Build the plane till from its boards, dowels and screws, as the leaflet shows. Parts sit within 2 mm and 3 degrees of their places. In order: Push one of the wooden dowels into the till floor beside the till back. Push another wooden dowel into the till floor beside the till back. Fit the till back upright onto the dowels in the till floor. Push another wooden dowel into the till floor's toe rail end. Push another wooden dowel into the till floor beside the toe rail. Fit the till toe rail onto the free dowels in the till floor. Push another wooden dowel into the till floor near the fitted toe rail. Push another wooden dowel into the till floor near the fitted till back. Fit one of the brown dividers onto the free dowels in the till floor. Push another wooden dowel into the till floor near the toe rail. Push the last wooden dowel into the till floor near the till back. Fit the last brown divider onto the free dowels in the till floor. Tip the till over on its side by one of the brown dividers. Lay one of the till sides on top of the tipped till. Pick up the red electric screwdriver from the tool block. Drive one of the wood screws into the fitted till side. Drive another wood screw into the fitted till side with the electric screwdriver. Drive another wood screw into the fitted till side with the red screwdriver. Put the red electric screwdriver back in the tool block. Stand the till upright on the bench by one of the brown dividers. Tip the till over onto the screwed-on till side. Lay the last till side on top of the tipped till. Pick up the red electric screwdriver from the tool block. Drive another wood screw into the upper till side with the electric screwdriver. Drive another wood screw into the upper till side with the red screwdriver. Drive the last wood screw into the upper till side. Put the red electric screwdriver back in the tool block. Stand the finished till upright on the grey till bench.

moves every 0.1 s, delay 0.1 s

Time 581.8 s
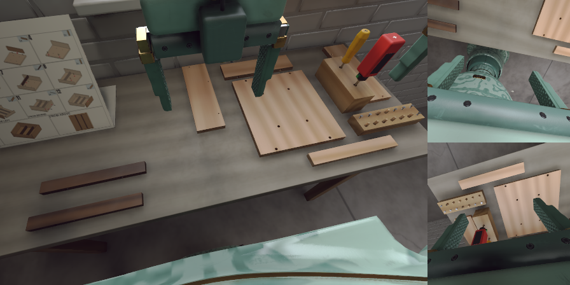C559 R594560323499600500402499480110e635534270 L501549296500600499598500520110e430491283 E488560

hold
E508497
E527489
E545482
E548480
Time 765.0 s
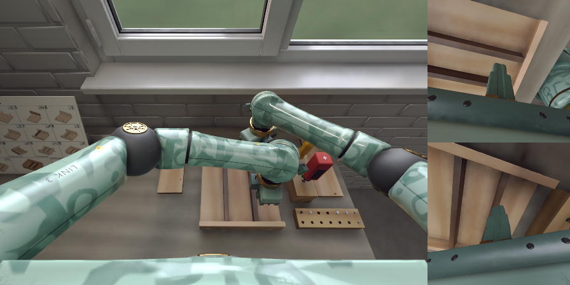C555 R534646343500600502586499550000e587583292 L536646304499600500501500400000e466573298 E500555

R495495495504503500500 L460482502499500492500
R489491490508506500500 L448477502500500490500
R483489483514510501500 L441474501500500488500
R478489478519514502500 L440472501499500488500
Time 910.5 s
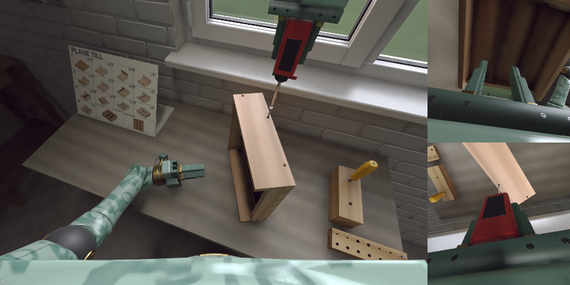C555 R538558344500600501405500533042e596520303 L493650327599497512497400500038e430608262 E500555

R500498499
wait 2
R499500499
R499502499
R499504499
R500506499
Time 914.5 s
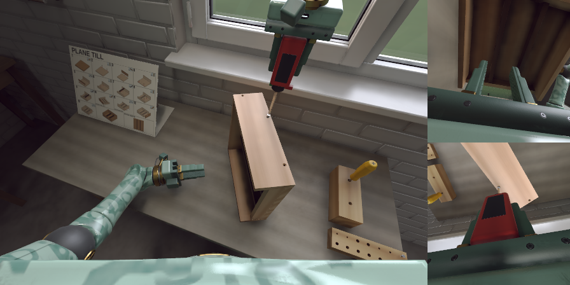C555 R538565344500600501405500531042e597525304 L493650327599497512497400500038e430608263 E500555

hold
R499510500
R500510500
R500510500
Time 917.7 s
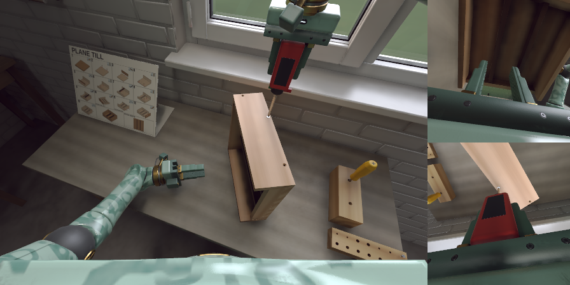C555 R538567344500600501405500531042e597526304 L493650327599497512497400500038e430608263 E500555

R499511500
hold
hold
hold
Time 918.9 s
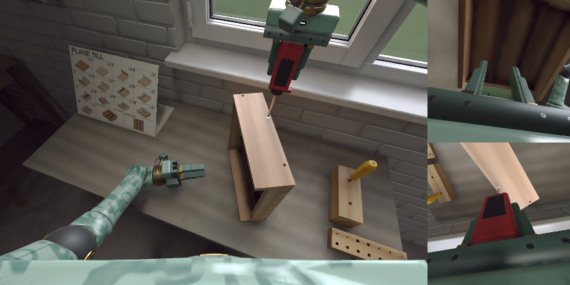C555 R538567344500600501405500531042e597526304 L493649327599497512497400500038e430608263 E500555

R500511500
hold
hold
hold
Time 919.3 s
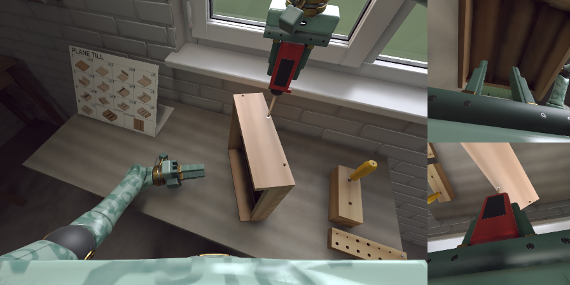C555 R538567344500600501405500530042e597526304 L493649327599497512497400500038e430608263 E500555

R500507500499502501500
R500503499499501501500
R501495498500500500500
R503487495
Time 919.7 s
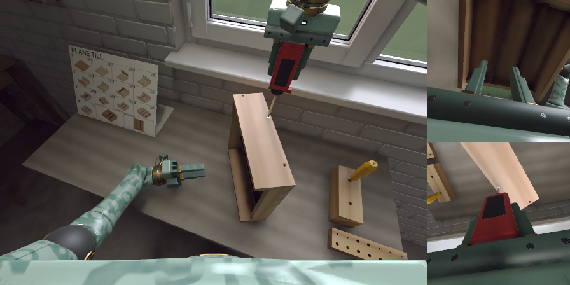C555 R538567344500600501405500530042e597526303 L493650327599497512497400500038e430608262 E500555

R512483489
R523485482
R534492474
R542497468
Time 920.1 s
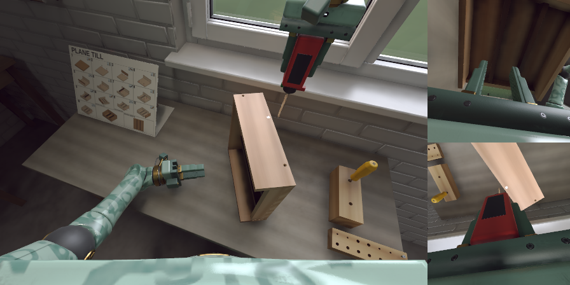C555 R547561337500600502405500530042e607522297 L493650327599497512497400500038e430608262 E500555

R547502464e544509464
R550506462e544513458
R552511461
R552515461
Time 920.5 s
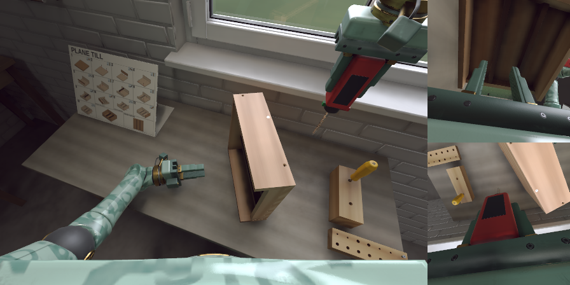C555 R565563324500600502405499530042e621525285 L493649327599497512497400500038e430608262 E500555

R550519461499500500500
R550522462
R549526463
R548529463
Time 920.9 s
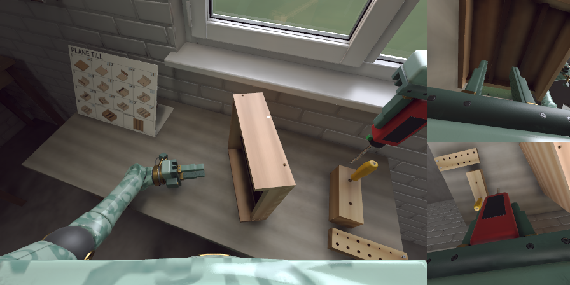C555 R586572308499600501405499530042e635532260 L493649327599497512497400500038e430608262 E500555

R546531464
R545533465
R544536466
R543538467
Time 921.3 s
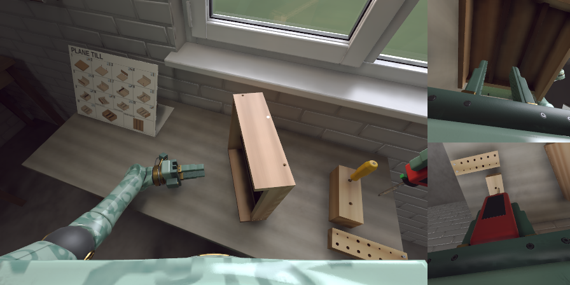C555 R606586294500600501405499530042e640535232 L493649327599497512497400500038e430608262 E500555

R542539468
R540541469e490506459
R539543470e490509467 Le501499501
R538543471e490509474
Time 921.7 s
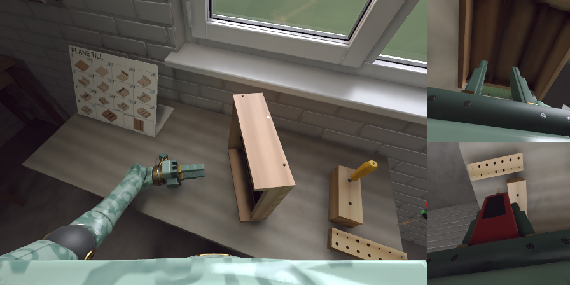C555 R624605281500600501405500530042e637537211 L493650327599497512497400500038e430609263 E500555

R536542473499500500500e492510480
R532539476
R524530482
R516519488
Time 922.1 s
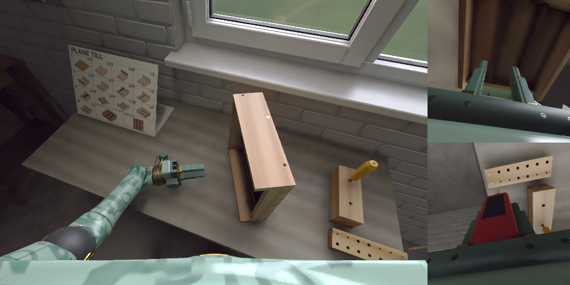C555 R639622269500600500405500530042e633540202 L493649327599498512498400500038e430608262 E500555

R508508495
hold
hold
hold
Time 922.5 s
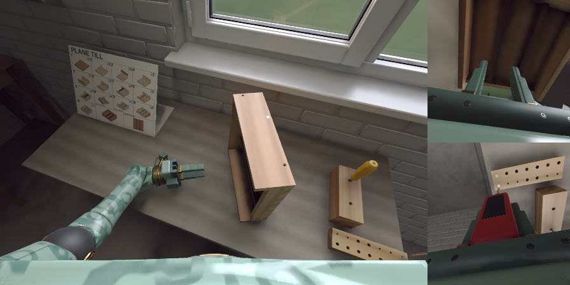C555 R642626267500600500405500530042e633541201 L493649327599498512498400500038e430608262 E500555

R499499500
hold
R499500499
R499502499
R499505499500500499500
R499507499
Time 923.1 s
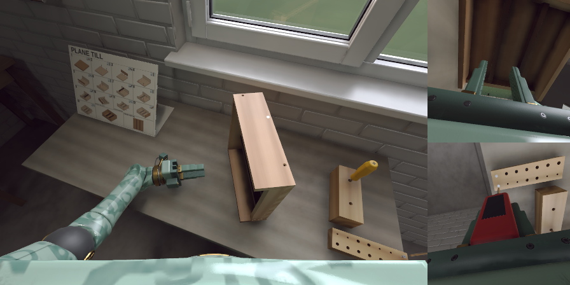C555 R642627267500600500405500530042e633541201 L493649327599497512497400500038e430608262 E500555

R499507499
R499505499e500504499
hold
R500500500
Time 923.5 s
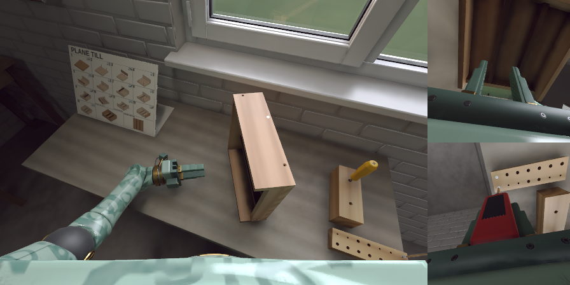C555 R641630267501600500405501530042e633542202 L493649327599497512497400500038e430608262 E500555

hold
hold
hold
R499500499501500500500
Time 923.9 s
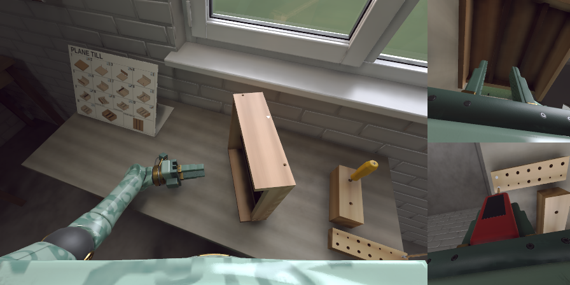C555 R641630267501600500405501530042e633542202 L493649327599498512498400500038e430608262 E500555

R499502499
R500503500
R500504500
R500503500
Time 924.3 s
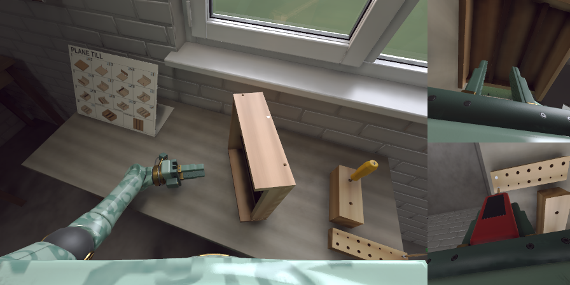C555 R641631267501600501405501530042e633542202 L493649327599497512497400500038e430608262 E500555

hold
R500503499
hold
hold
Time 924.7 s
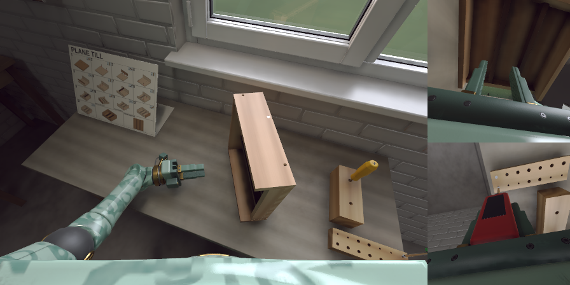C555 R642631267501600501404501529042e633542202 L493649327599497512497400500038e430608262 E500555

R500501499
R500498499
R500494500
R500489500
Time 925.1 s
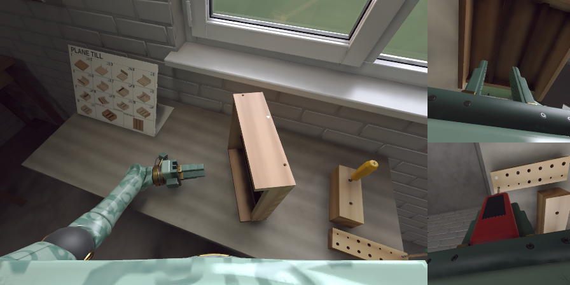C555 R641631267501600501405501530042e633542202 L493649327599498512497400500038e430608262 E500555

R500486500
R500485500e498499495
R499484500e497499494
R500484500
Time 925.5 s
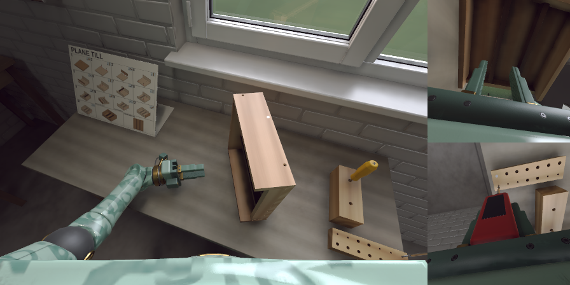C555 R641626267501600501405501530042e632541200 L493649327599497512497400500038e430609262 E500555

R500486499
R499488499
R499493500
hold
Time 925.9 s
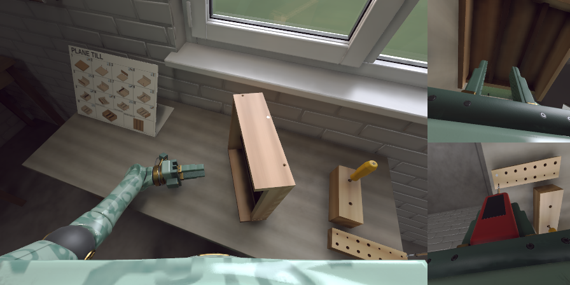C555 R641621267501600501405501530042e631540199 L493649327599497512497400500038e430608262 E500555

hold
hold
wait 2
R496494503
R491488507
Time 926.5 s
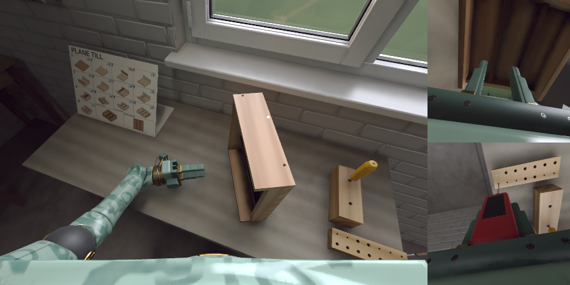C555 R641621267501600501405501530042e631540199 L493649327599497512497400500038e430608262 E500555

R484480513e503497506
R478473518e505495511
R473467523e507495516
R468463527
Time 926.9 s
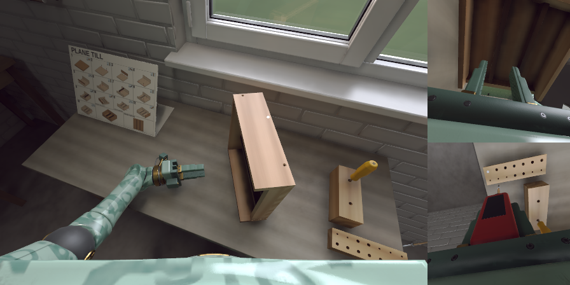C555 R634612273501600501405501530042e633538201 L493649327599497512497400500038e430608262 E500555

R464461530
R461459532
R459459534
R458460536
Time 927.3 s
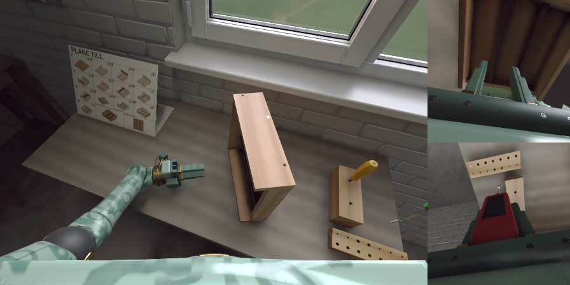C555 R618595286501600501405501530042e637535213 L493649327599497512497400500038e430608262 E500555

R458461536
R457462536
R456464537
R455466538e490496569 Le500499500
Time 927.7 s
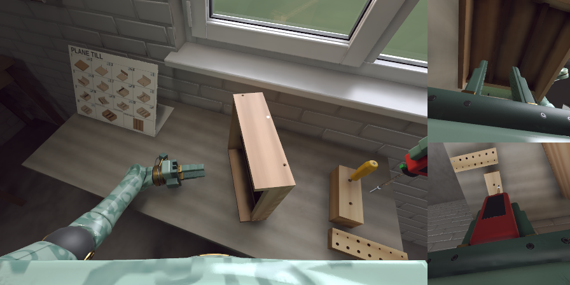C555 R600579301500600501405500530042e640534237 L493649327599497512497400500038e430608262 E500555

R455468539500500501500
R454468539
R453472539
R453474539
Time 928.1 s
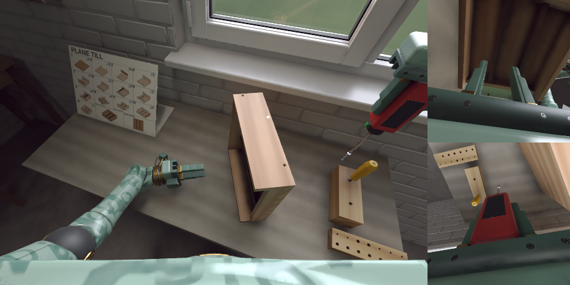C555 R580566318500600500405500530042e633531266 L493649327599497512497400500038e430608262 E500555

R452477540
R451479541
R451482541
R452485540
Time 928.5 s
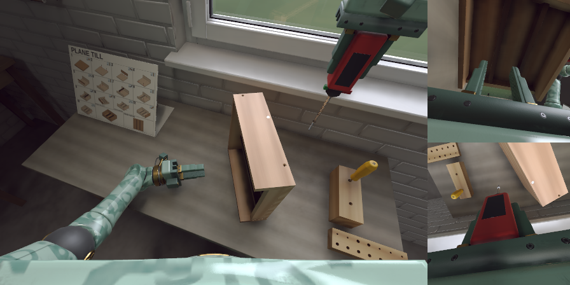C555 R560556335500600500405500530042e617523288 L493649327599497512497400500038e430608262 E500555

R455489538e451494533
R457491536
R461495533
R463496532
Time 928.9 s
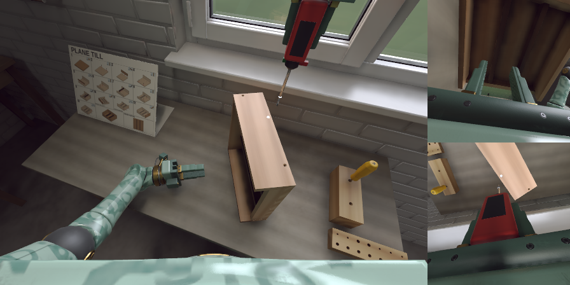C555 R540552350500600500405500530042e596519302 L493649327599497512497400500038e430608262 E500555

R465498531
R467500529
R474501523
R482501517
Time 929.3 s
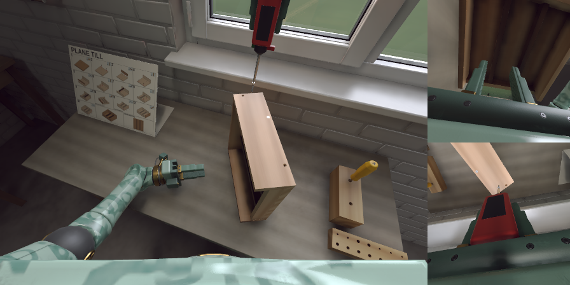C555 R526552362500600500405500530042e574517309 L493649327599497512497400500038e430608262 E500555

R492500509500500500500
hold
hold
hold
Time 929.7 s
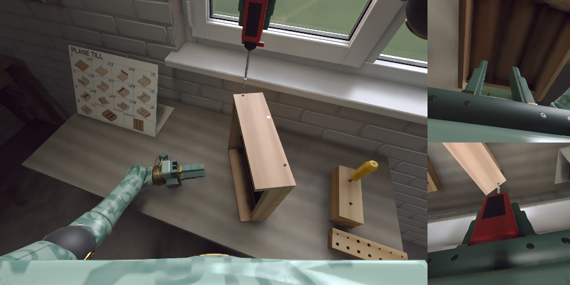C555 R522552365500600500405500530042e564517310 L493649327599497512497400500038e430608262 E500555

hold
hold
R500502499
R500505499
R500508499501500500500
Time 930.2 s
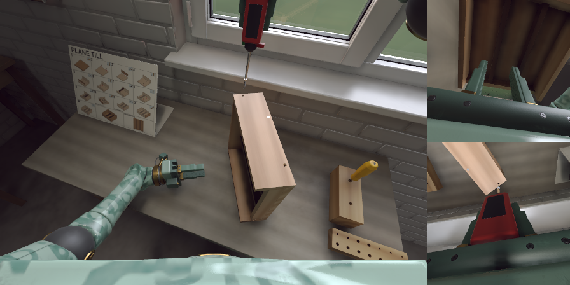C555 R522553365500600500405500530042e565518310 L493649327599497512497400500038e430608262 E500555

R500510499
R500509498
R500506498
R500502499
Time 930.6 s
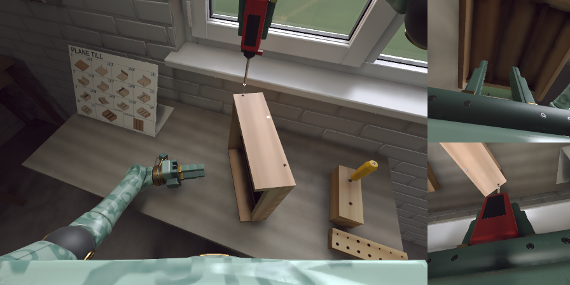C555 R522557365500600500405500530042e567521311 L493649327599497512497400500038e430608262 E500555

hold
hold
R500500499
R500502498
R501504499
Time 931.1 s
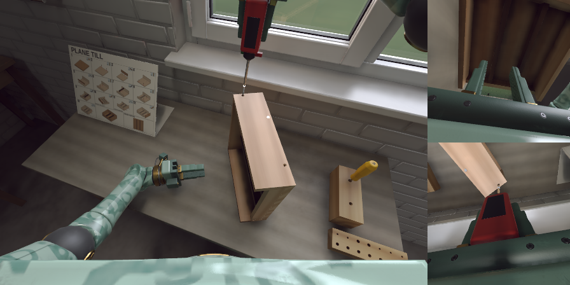C555 R522558365500600500405500530042e567521311 L493649327599497512497400500038e430608262 E500555

R501506499
R500507499
R500506499
R500505499
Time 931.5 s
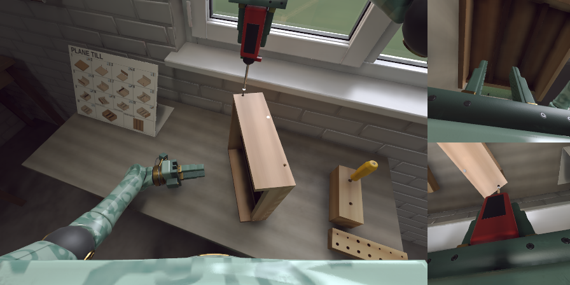C555 R522561365500600500405500530042e568523311 L493649327599497512497400500038e430608262 E500555

R500503499
R500501499
R500501499
hold
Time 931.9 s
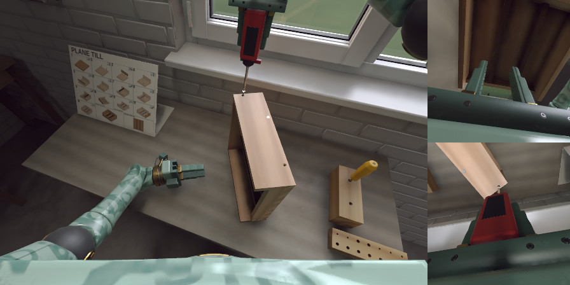C555 R522563365500600501405500530042e569524311 L493649327599497512497400500038e430608262 E500555

hold
R500503500
R500505500
R500508500
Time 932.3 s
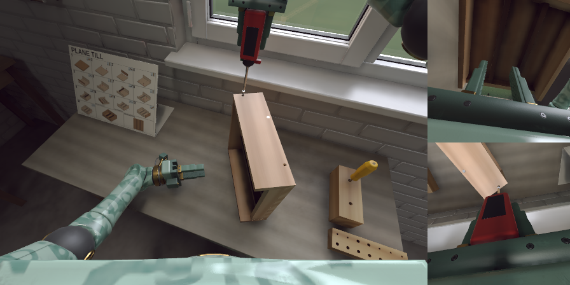C555 R522563365500600501405500530042e569524311 L493649327599497512497400500038e430608262 E500555

R500509500499501500500
R500510500
hold
R500511500
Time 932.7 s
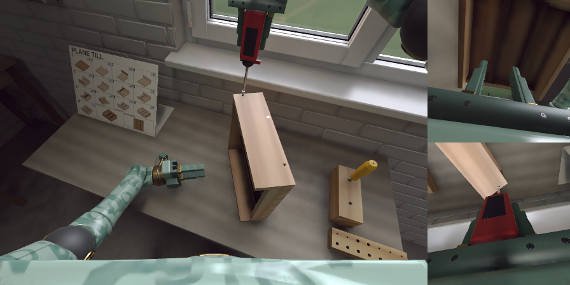C555 R522563365500600501405500530042e569525312 L493649327599497512497400500038e430608263 E500555

hold
hold
hold
hold
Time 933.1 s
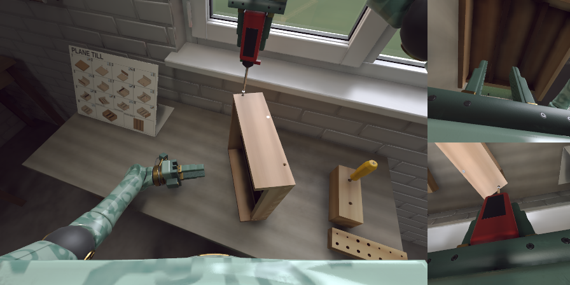C555 R522563365500600501405500530042e569525312 L493649327599497512497400500038e430608263 E500555

R500511500
hold
hold
hold
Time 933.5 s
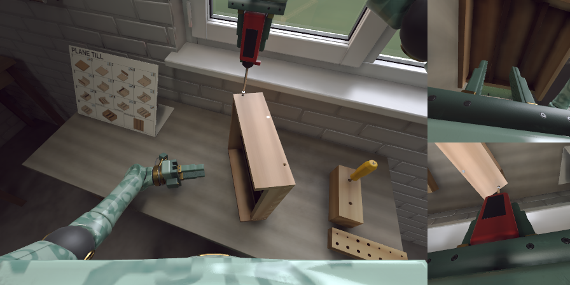C555 R522563365500600501405500530042e569525312 L493649327599497512497400500038e430608263 E500555

R500510500
R500510500
R500510500
R500510500
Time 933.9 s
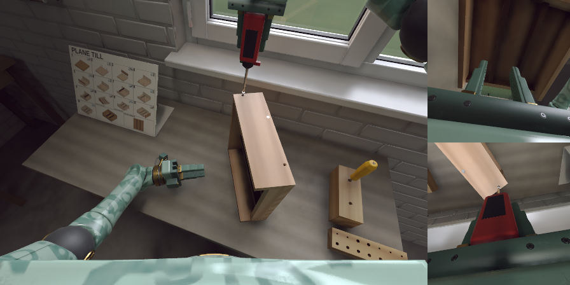C555 R522564365500600501405500530042e569525312 L493649327599497512497400500038e430608263 E500555

R500510500
R500511500
hold
hold
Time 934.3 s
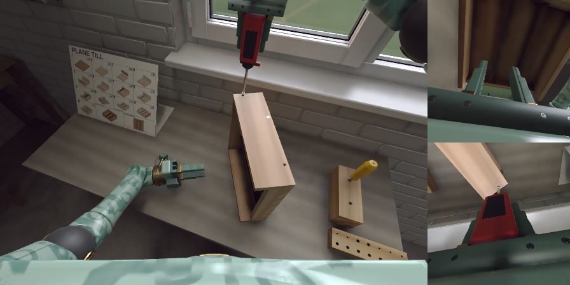C555 R522564365500600501405500530042e569525312 L493649327599497512497400500038e430608263 E500555

hold
R500510500
R500510500
R500510500
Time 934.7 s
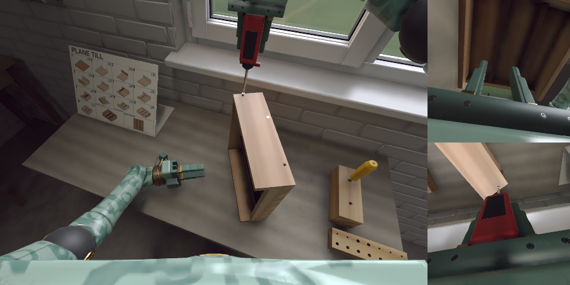C555 R522565365500600501404500530042e569526312 L493649327599497512497400500038e430608263 E500555

R500511500
hold
hold
hold
